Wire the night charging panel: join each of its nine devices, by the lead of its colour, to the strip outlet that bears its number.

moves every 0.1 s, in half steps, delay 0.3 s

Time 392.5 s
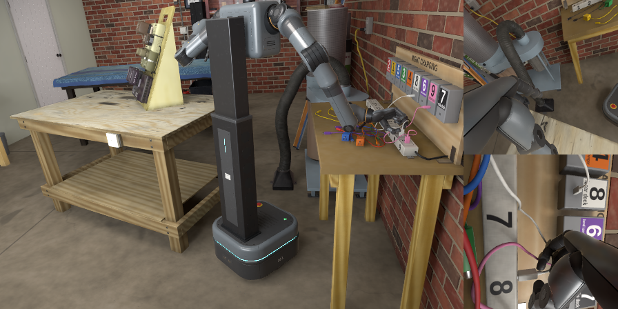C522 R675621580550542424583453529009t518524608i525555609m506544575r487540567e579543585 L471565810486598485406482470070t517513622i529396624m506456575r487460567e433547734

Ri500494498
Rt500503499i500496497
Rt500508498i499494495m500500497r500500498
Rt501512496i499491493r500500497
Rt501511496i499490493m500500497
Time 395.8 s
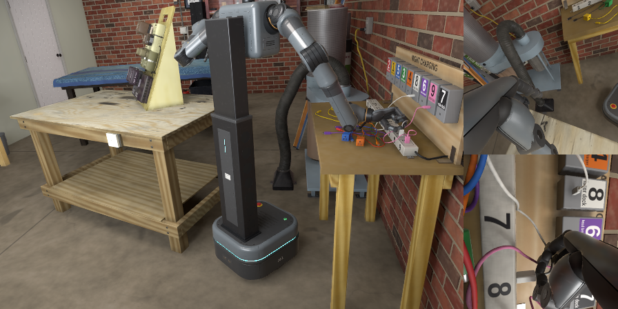C522 R675621580550542424583452529000t517535606i524548608m506545563r486543556e580543585 L471565810487598485406483470070t517513622i529396624m506456575r487460567e433547734

R500494500t501508497i499490493
Rt501505498i499493495
Rt501502499i500496496m500499501
Rm500499502r500499502
Rm500499503r500499503
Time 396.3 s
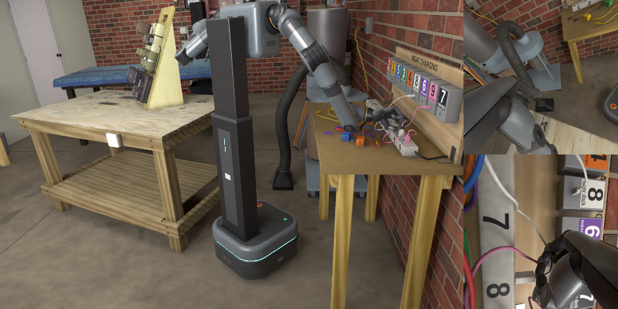C522 R675620580550542424583452529000t517534607i524548609m506545563r486543556e579542585 L471565810486598485406482470070t517513622i529396624m506456575r487460567e433547734

Ri500496497m500499503r500499503
Rt500501499i500502499m500500504r500499503
Rt500496501i501513501m500500506r500499505
Rt500492501i502520501m500500507r500499506
Rt500491502i502520501m500500506r500499505
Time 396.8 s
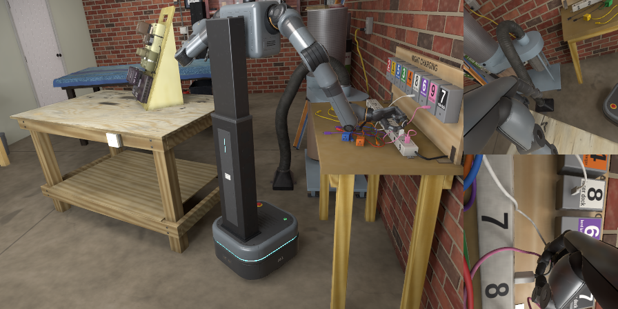C522 R675620580550541424583452529000t517532607i524548608m506544567r487542560e579542585 L471565810486598485406482470070t517513622i529396624m506456575r487460567e433547734

Rt500495500i501516500r500499503
Ri501510500
Ri501507500r500500501
hold
Ri500501501
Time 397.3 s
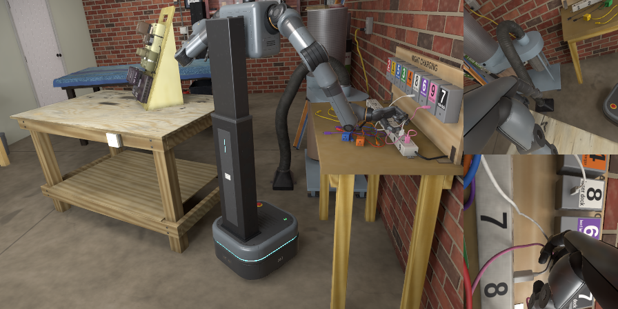C522 R675620580550541424583452529017t517524608i526570608m506544574r487540566e579542585 L471565810486598485406482470070t517513622i529396624m506456575r487460567e433547734

Ri500499501
R498496505i500498501
R495492509i500498500
R489486514i500498500
R485480520i500498500
R484476526i500498500
